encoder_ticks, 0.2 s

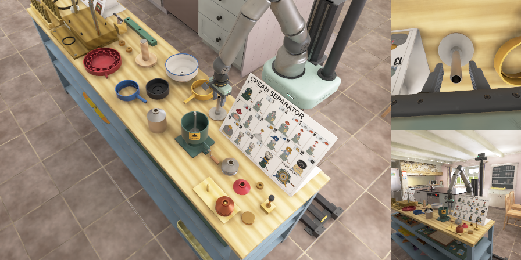R joints 8 29 -7 129 8 23 -21, 416 -89 903, 0 0 -100, 0 -100 0, 44. Torso joints 577. Base. Camera 1159 660 2049, -38 -47 -80, -78 62 0
2133,2372,1972,3517,2141,2308,1813,44,577,0,0,2048

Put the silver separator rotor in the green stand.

2133,2371,1972,3517,2141,2310,1813,4,577,0,0,2048
